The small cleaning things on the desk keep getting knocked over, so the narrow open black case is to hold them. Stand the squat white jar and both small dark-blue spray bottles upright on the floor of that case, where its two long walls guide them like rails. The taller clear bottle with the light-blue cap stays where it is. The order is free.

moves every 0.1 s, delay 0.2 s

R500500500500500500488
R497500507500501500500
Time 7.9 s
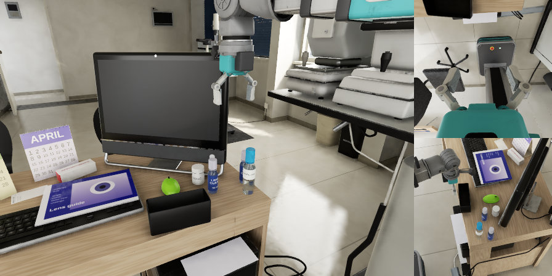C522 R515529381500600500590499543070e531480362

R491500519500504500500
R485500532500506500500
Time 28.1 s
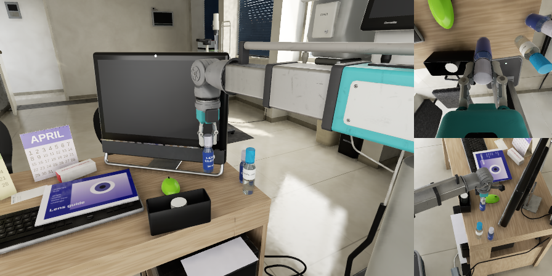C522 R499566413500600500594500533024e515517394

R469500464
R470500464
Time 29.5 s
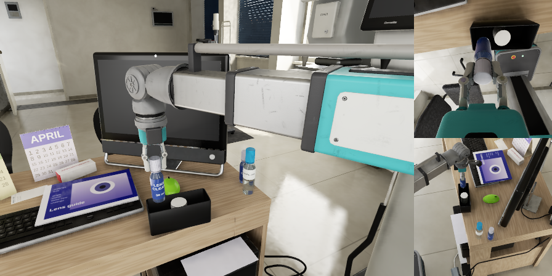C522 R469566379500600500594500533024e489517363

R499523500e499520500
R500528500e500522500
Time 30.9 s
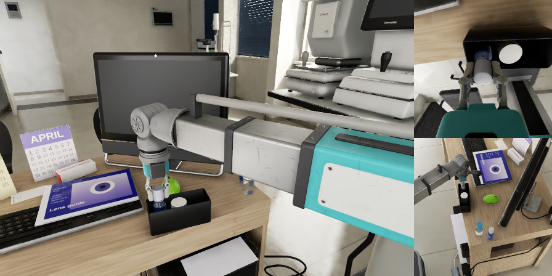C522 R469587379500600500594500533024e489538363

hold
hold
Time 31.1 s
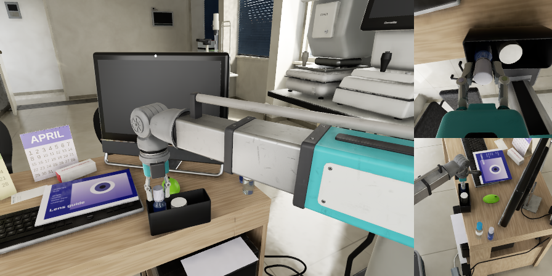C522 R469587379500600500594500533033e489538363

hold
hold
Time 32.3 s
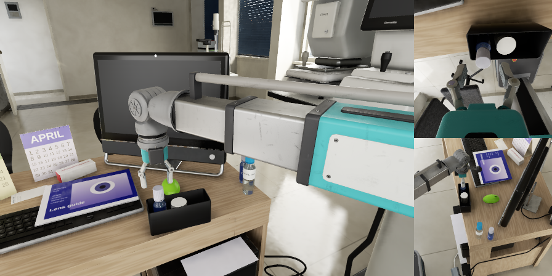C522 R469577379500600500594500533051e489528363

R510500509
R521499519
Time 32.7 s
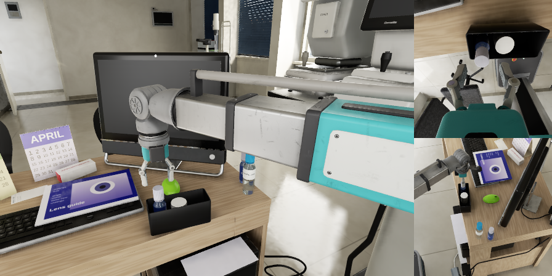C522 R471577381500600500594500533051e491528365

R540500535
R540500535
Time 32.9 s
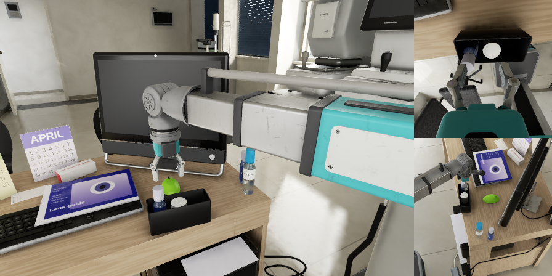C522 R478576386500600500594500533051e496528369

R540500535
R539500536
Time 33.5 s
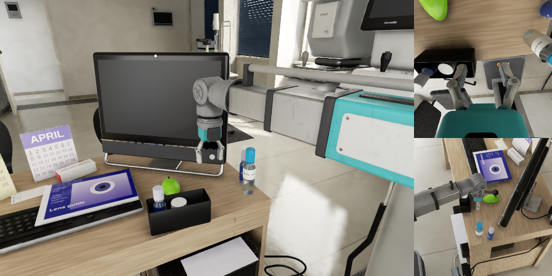C522 R504577409499600500594501533051e519528389

R539500535
R538500534
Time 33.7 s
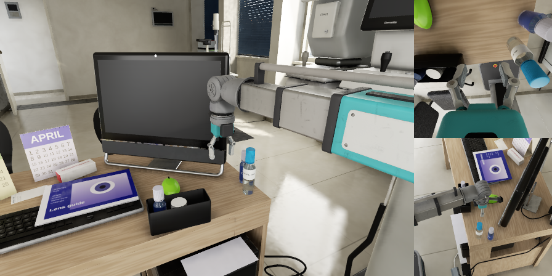C522 R513577417499600500594501533051e527528396

R530500527
R521500518
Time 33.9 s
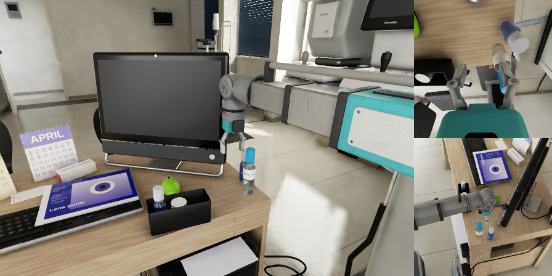C522 R522577425499600500594501533051e534528402

R510500509
hold
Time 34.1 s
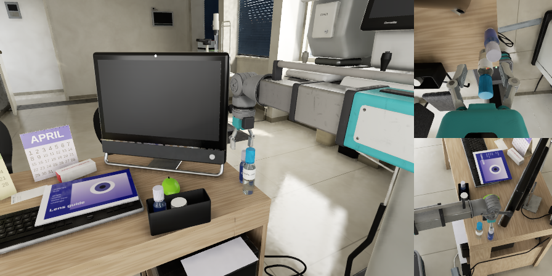C522 R529577431499600500594501533051e540528408

R500500500
hold
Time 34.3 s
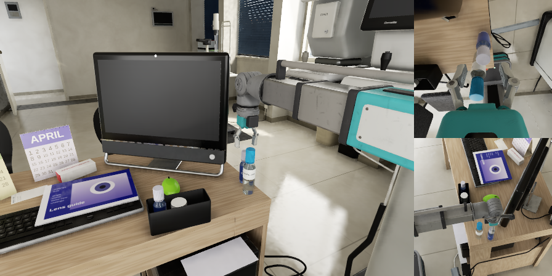C522 R532577433500600500594501533051e542528410

hold
R500505500e500505499
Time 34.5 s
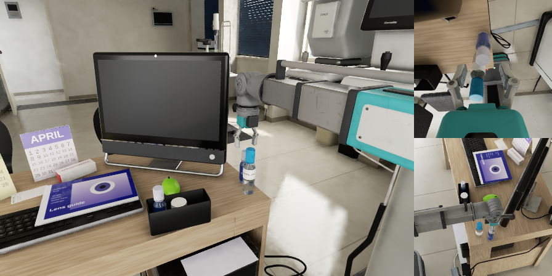C522 R532577433500600500594500533051e542528410

R500513500e500513499
R500520500e500519499
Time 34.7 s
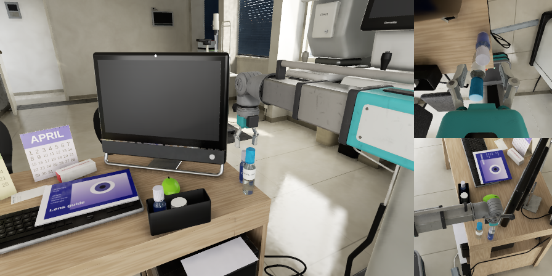C522 R532577433500600500594500533051e542528410

R500523500e500522499
R500521500e500521499
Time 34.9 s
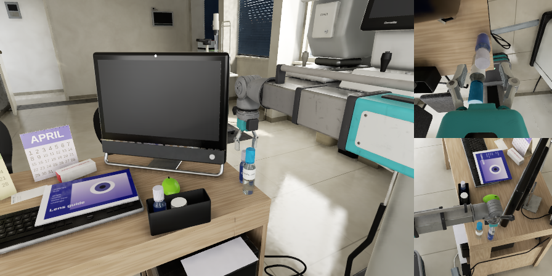C522 R532580433500600500594500533051e542530410

R500514500e500515499
hold
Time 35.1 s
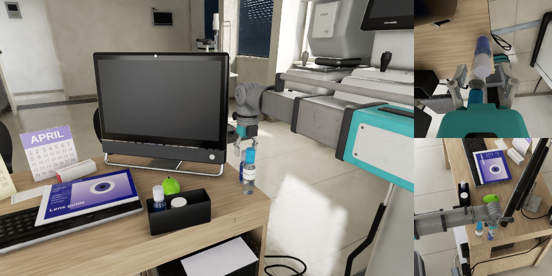C522 R532585433500600500594500533051e542535410

hold
R500499499
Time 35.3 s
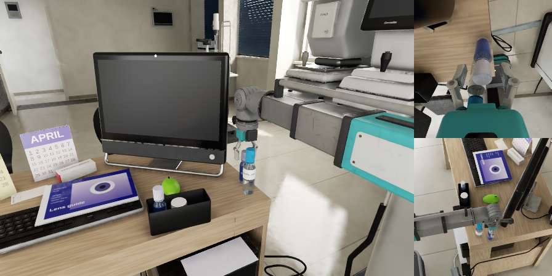C522 R532588433500600500594500533051e542539410

R499500498500500500463
hold
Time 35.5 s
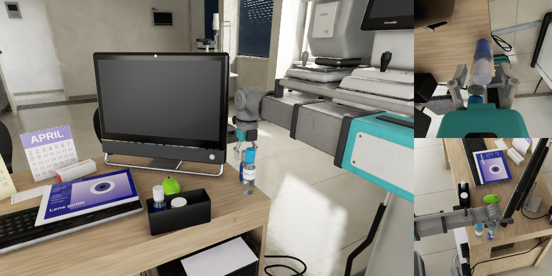C522 R532588433500600500594500533051e542539410

hold
hold
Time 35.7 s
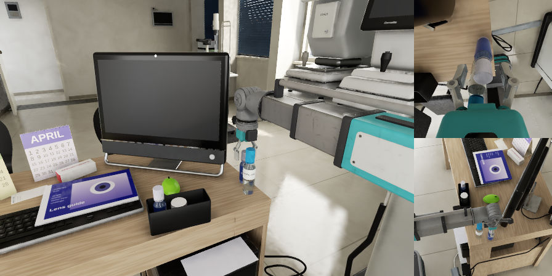C522 R532588433500600500594500533048e542539410

hold
hold
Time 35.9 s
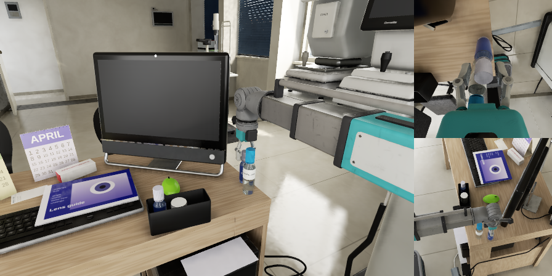C522 R532588433500600500594500533034e542539409

hold
hold
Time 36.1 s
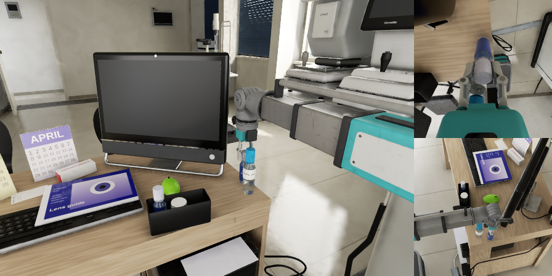C522 R532588433500600500594500533025e542539409

hold
hold
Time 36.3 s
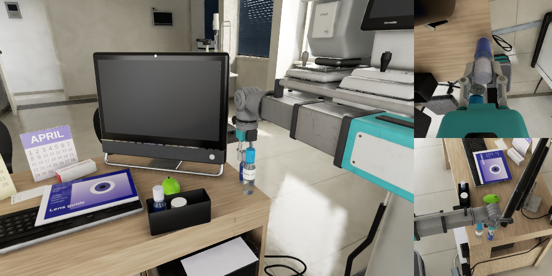C522 R532588433500600500594500533025e542539409

R500498500
R500492500e501492499
R500484500e501484499
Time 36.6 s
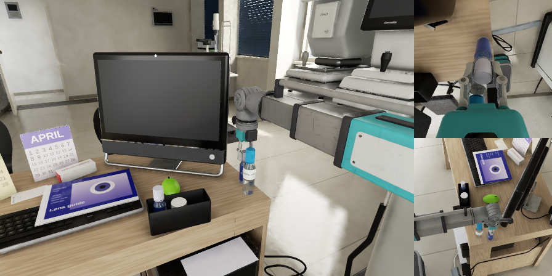C522 R532588433500600500594500533024e542539409

R500476500e501480499
R500471500e501478499
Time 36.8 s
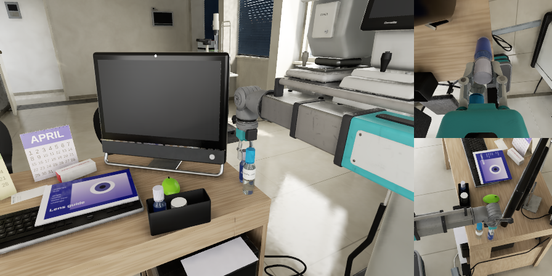C522 R532586433500600500594500533024e542538409

R500471499e501478499
R500471499e501478499
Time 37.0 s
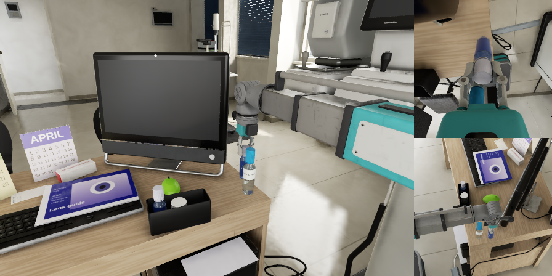C522 R532582433500600500594500533024e542533410

R500471500e501478499
R500473500e501479500
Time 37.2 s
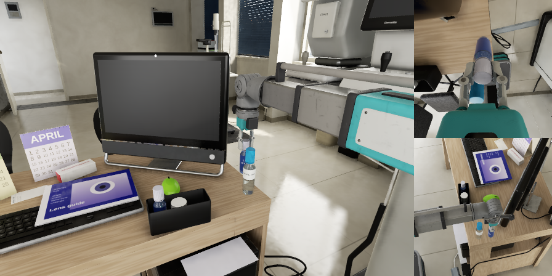C522 R532577433500600500594500533024e542528409

R500478500e501479500
R500487500
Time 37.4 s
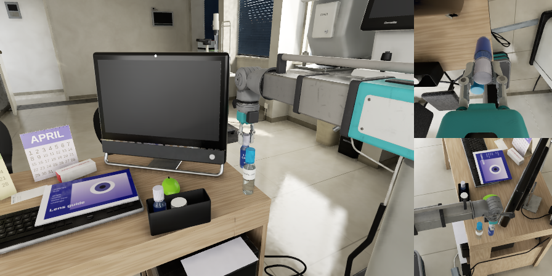C522 R532572433500600500594500533024e542523409

hold
hold
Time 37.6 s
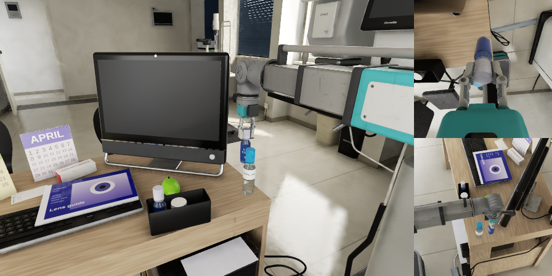C522 R532567433500600500594500533024e542518409

R493500491
R485500481
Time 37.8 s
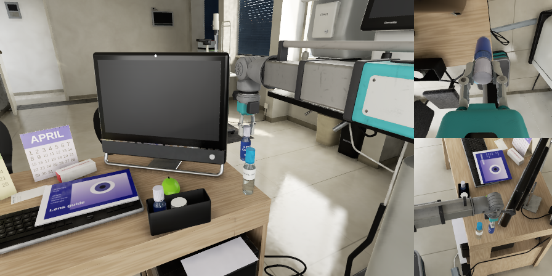C522 R532566433500600500594500533024e542517409

R478500472
R474500468
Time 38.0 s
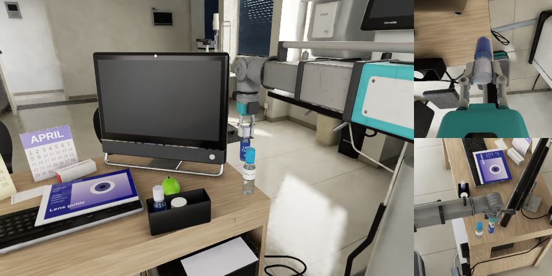C522 R531566431500600500594500533024e541517408

R472500466
R472500465
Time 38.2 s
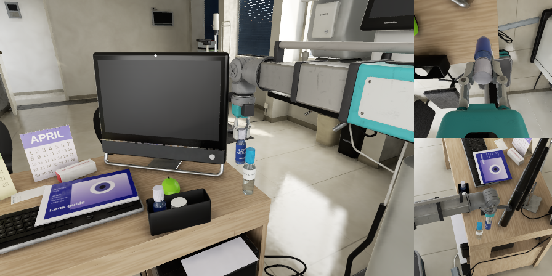C522 R526566425500600500594500533024e537517403

R472500465
R472500465
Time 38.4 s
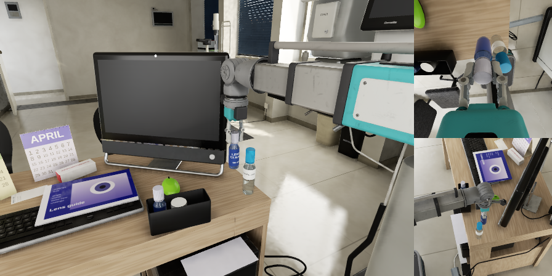C522 R519566418500600500594500533024e532517396

R472500466
R472500466
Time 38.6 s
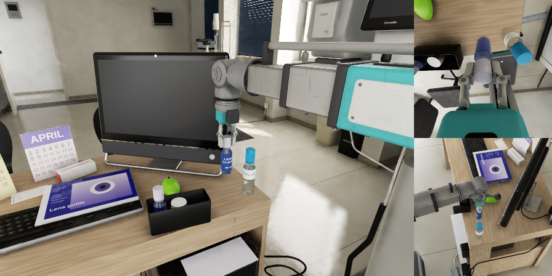C522 R513566410500600500594500533024e526517389

R472500465
R473500467
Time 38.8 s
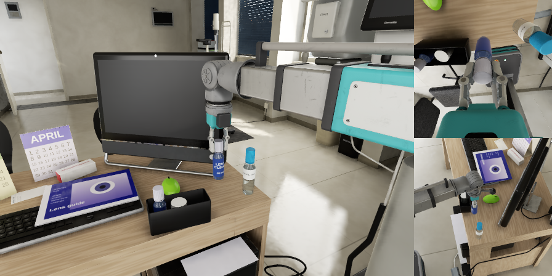C522 R507566403500600500594500533024e521517382

R479500474
R485500482
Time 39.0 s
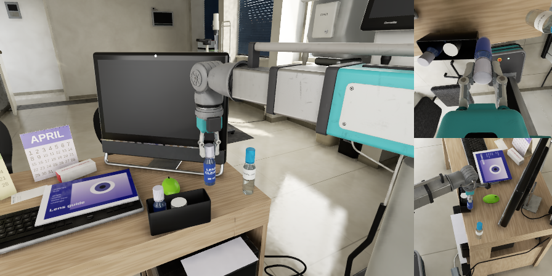C522 R500566395500600500594500533024e516517376

R493500491
hold
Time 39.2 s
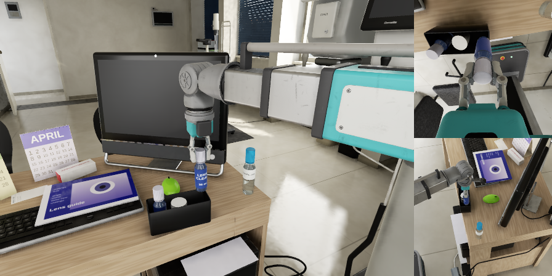C522 R495566389500600501594500533024e512517370

hold
hold
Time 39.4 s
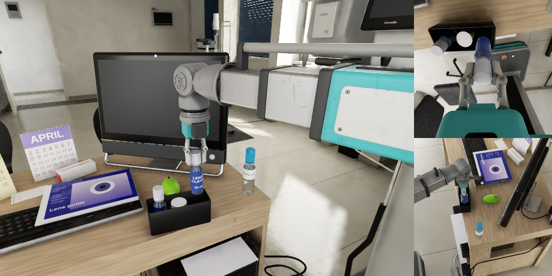C522 R493566387500600500594500533024e511517368

hold
R500505500e500505500
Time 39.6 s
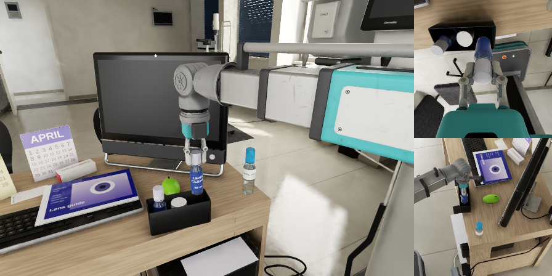C522 R493566387500600500594500533024e511517368

R500512500e500513500
R499520500e500518500
R500526500e500521500
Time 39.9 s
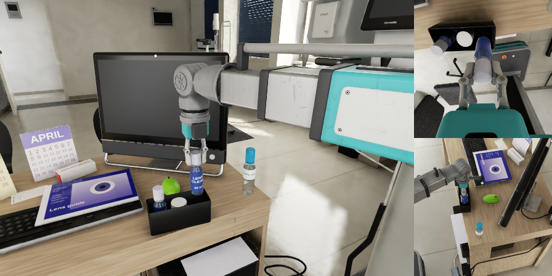C522 R493567387500600500594500533024e511518369

R500528500e500522500
R500528500e500522500
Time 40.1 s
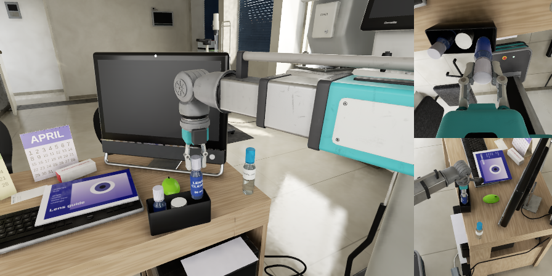C522 R493571387500600500594500533024e511522369

R500528500e500522500
R500527500e500522500
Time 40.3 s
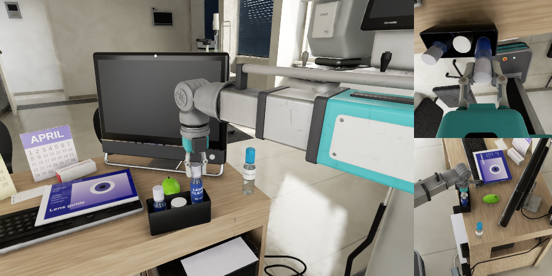C522 R493576387500600500594500533024e511527369

R500522500e500522500
R500513500e500513500
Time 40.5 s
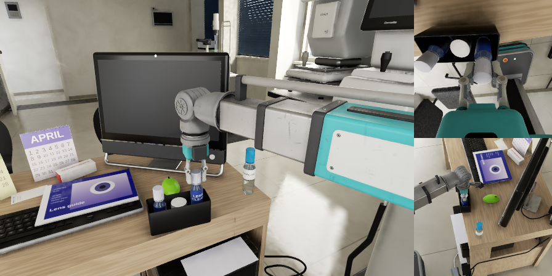C522 R493581387500600500594500533024e511532369

hold
hold
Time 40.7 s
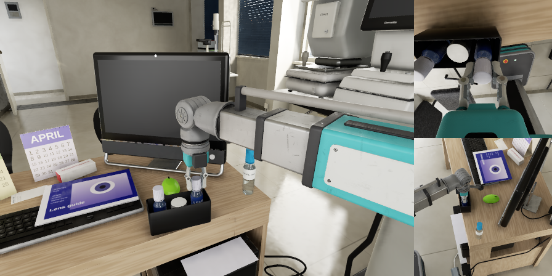C522 R493586387500600500594500533024e511537369

hold
R500500500500500500540
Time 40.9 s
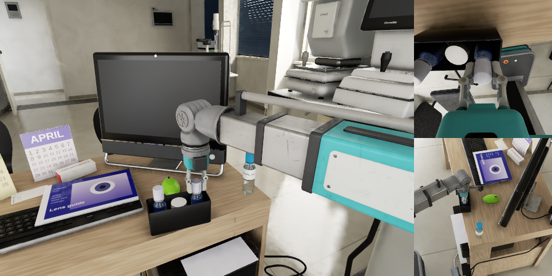C522 R493587387500600500594500533024e511538369

R500500500500500500540
R500500500500500500540
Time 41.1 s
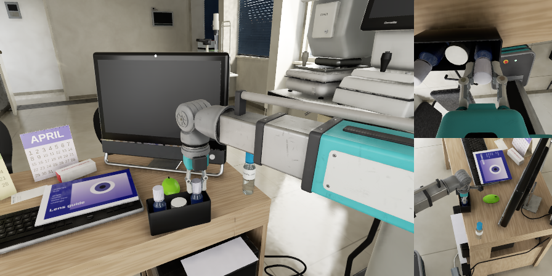C522 R493587387500600500594500533024e511538369

R500500500500500500540
hold
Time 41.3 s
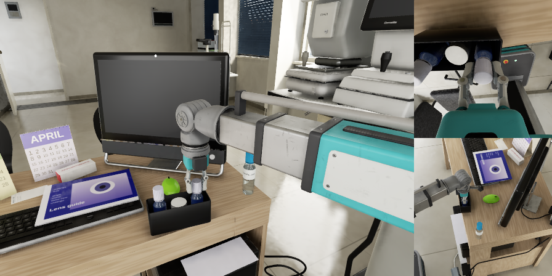C522 R493587387500600500594500533030e511538369

hold
hold
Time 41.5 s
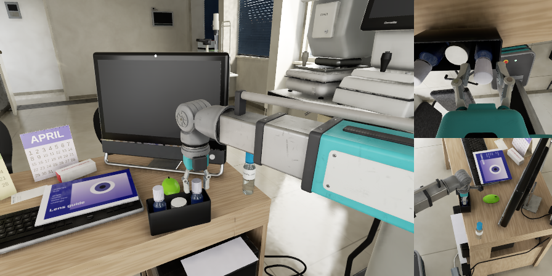C522 R493587387500600500594500533045e511538369

hold
hold
